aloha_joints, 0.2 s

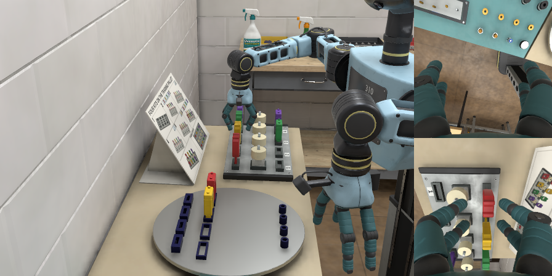R joints 91 103 -97 122 86 -85 33, 332 -440 175, 0 0 -100, 97 -25 0, 44, tips 19 -30 131, 19 30 131, -19 30 131, -19 -29 131. L joints 25 109 -12 110 -69 96 -75, 358 442 338, 0 0 -100, 0 -100 0, 112, tips 19 66 131, 19 -66 131, -19 -66 131, -19 66 131. Torso joints 797. Base. Camera 688 1088 843, -14 -90 -42, -99 16 -2
[0.431, 1.906, -0.212, 1.928, -1.201, 1.680, -1.301, 1.00, 0.019, 0.066, 0.131, 0.019, -0.066, 0.131, -0.019, -0.066, 0.131, -0.019, 0.066, 0.131, 1.589, 1.806, -1.690, 2.130, 1.508, -1.484, 0.581, 0.39, 0.019, -0.030, 0.131, 0.019, 0.030, 0.131, -0.019, 0.030, 0.131, -0.019, -0.029, 0.131, 0.797, 0.000, 0.000, 0.000]

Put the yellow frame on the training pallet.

[0.431, 1.905, -0.214, 1.926, -1.200, 1.681, -1.302, 1.00, 0.019, 0.066, 0.131, 0.019, -0.066, 0.131, -0.019, -0.066, 0.131, -0.019, 0.066, 0.131, 1.577, 1.531, -1.670, 2.090, 1.519, -1.487, 0.823, 0.39, 0.019, -0.030, 0.131, 0.019, 0.031, 0.131, -0.019, 0.031, 0.131, -0.019, -0.030, 0.131, 0.797, 0.000, 0.000, 0.000]
